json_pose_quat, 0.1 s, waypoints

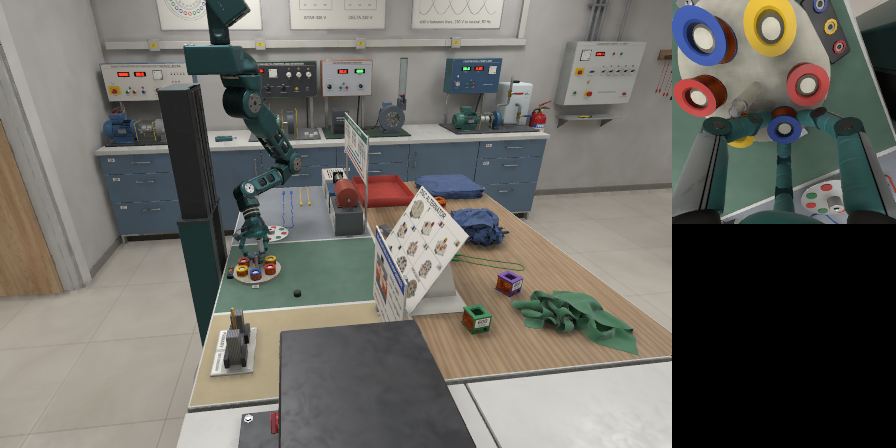R 85 -95 37, 0 0 -100, -40 92 0, 34, tips 0 -25 152, 23 13 152, -21 12 152. Base. Camera 238 -1368 752, 10 90 -42, 99 -11 -1
{"arm": {"position": [0.085, -0.095, 0.037], "rotation": [0.002, -0.206, 0.979, 0.000], "gripper": 0.034, "thumb": [0.000, -0.025, 0.152], "index": [0.023, 0.013, 0.152], "middle": [-0.021, 0.012, 0.152]}, "base": [0.000, 0.000, 0.000]}

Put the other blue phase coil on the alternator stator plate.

{"arm": {"position": [0.085, -0.095, 0.039], "rotation": [0.002, -0.210, 0.978, 0.002], "gripper": 0.035, "thumb": [0.000, -0.026, 0.152], "index": [0.024, 0.014, 0.152], "middle": [-0.022, 0.013, 0.152]}, "base": [0.000, 0.000, -0.001]}
